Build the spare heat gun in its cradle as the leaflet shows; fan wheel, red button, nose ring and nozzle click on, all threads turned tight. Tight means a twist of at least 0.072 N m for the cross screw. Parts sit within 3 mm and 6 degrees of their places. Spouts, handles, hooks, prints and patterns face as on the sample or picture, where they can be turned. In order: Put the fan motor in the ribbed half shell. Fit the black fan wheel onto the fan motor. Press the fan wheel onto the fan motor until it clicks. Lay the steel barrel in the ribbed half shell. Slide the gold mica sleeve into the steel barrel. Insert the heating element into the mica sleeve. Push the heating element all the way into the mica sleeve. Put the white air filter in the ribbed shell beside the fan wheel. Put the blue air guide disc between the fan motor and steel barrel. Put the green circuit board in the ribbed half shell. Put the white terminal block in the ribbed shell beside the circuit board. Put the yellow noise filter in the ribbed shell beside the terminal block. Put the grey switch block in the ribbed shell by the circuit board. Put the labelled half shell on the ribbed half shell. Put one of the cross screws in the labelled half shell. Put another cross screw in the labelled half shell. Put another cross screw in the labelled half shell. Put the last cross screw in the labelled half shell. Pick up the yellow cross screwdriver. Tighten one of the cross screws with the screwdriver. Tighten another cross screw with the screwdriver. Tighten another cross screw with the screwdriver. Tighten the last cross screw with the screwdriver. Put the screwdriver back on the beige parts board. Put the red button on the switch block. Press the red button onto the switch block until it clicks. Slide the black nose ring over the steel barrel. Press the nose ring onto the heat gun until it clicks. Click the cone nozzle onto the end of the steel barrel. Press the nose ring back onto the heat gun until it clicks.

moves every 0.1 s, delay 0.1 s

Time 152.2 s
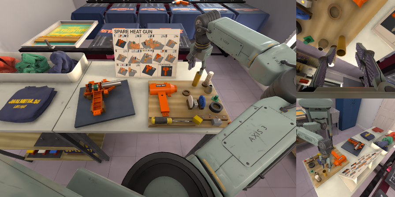C550 R570599388520596517442498581053e580547290 E520550

R513498501503499494500e504503495
R506499500e502502498
Re501501499
hold
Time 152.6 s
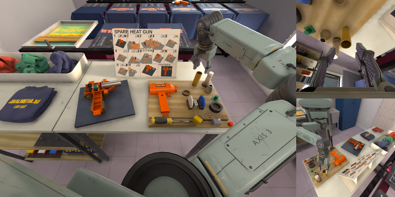C550 R576598388527594520441500581053e581547288 E520550

hold
R499508501
R499516501500501499500
R500521501
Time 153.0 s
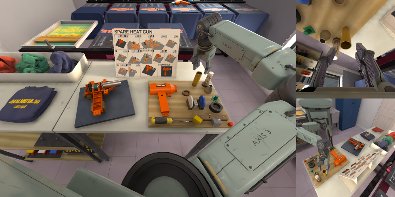C550 R576600388527594520441500581053e582548288 E520550

R500520501
R500515500
R499509500
R500504500
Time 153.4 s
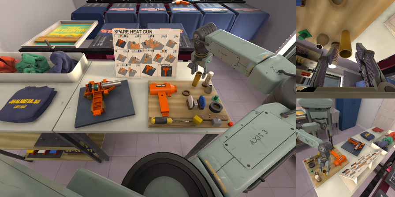C550 R576607388528594520441500581053e582551289 E520550

R500501500
hold
R500499500500500500476
hold
R500500500
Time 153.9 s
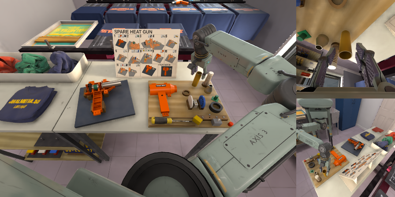C550 R576608388528594520441500581053e583551289 E520550

hold
hold
hold
hold
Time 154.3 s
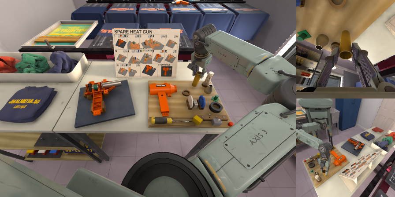C550 R576608388528594520441500581032e583551289 E520550

R500500500500500500497
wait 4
R500497500
R500493500
R500487500
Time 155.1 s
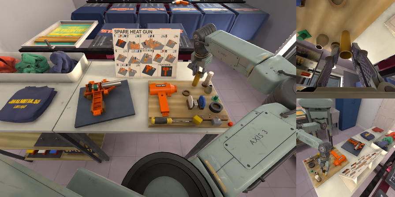C550 R576607388528594520441500581032e583551288 E520550

R499482500500499500500
R495479500501495501500
R490479501502489502500
R480482501503480503500
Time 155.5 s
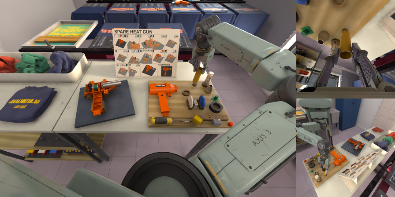C550 R575601388527594522439499579032e582548288 E520550

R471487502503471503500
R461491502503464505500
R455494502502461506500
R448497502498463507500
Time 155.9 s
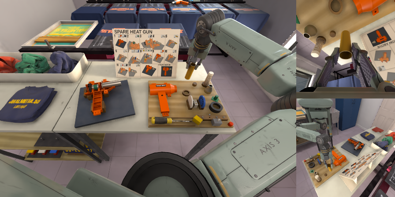C550 R560594389507594535409491541032e585550283 E520550

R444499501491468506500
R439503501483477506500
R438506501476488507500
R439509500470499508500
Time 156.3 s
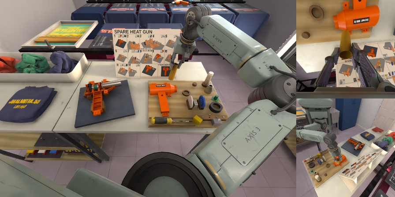C550 R535594390485598516401485504031e580554295 E520550

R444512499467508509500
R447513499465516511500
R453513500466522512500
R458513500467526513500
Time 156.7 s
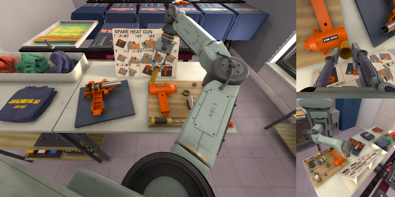C550 R511599389468590471407477529031e558558319 E520550

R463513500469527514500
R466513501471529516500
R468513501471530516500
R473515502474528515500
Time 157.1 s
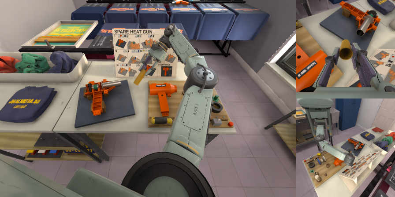C550 R494605389435561455434483573031e547573328 E520550

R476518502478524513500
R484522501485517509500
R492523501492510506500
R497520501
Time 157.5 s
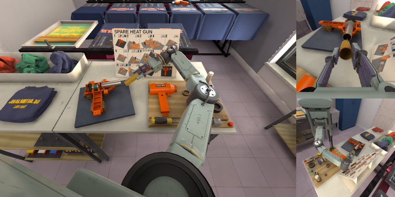C550 R485613390414536464461499592031e554589323 E520550

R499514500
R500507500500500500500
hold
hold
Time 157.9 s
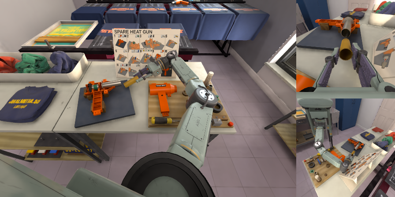C550 R485618390413534465463500593031e554594322 E520550

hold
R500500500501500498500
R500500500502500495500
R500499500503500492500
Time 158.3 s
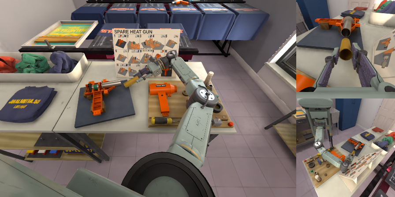C550 R485618390413536465463500593031e554594322 E520550

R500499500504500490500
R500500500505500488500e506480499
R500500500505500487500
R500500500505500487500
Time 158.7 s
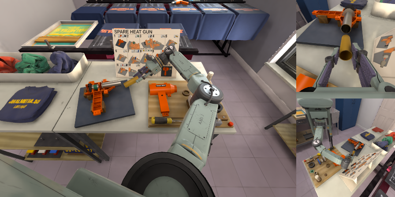C550 R485618390420551468463500593032e556587322 E520550

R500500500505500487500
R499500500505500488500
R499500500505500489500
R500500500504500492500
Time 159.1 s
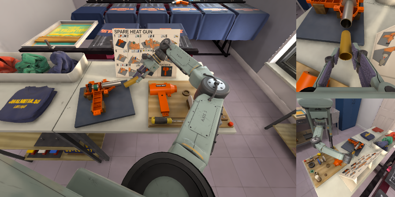C550 R484618390430565472463500593032e558579322 E520550

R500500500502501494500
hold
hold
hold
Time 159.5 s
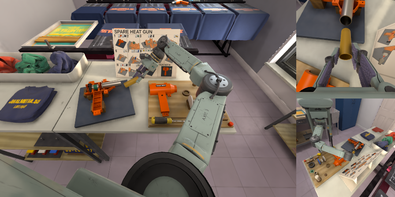C550 R485618390436572475464500593031e558575322 E520550

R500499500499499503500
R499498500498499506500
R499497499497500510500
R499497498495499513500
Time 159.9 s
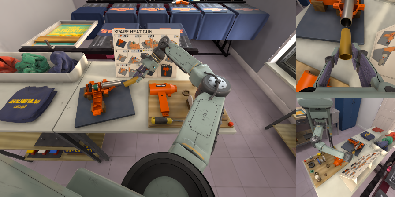C550 R484617390432568473463500593031e558577322 E520550

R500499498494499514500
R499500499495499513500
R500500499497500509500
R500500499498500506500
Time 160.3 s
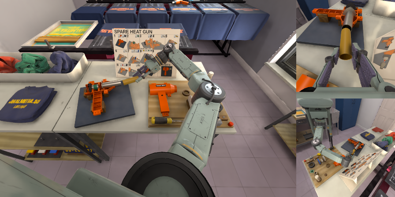C550 R484617389420551468462499592031e557585322 E520550

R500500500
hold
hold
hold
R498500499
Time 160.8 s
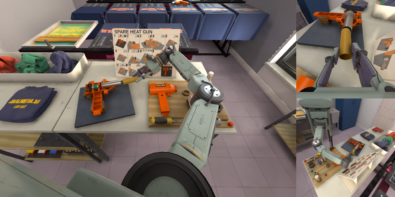C550 R484617389419548467462499592031e557588322 E520550

R497501499500500499500
R496501498
R495501498
R495501499
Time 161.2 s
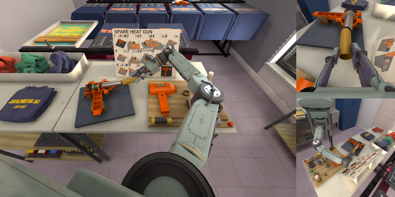C550 R483617389419549467462499592031e557587322 E520550

R496500500
R498500501
R499500502500501500500
R500500500500503500500
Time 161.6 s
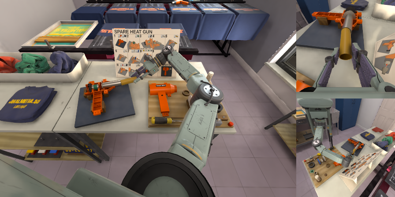C550 R481617389419549467462500593031e557588322 E520550

R501500496500505500500
R502500494500507500500
R501499494499507500500e517497488
R500499495499505500500e512498491
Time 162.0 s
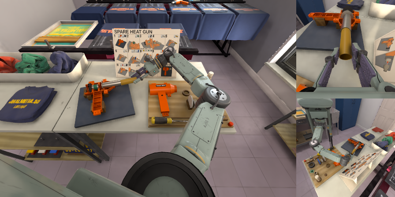C550 R482617387417549474470500595031e561588318 E520550

R498500497500503500500e507500494
R498500498
R498500499
hold
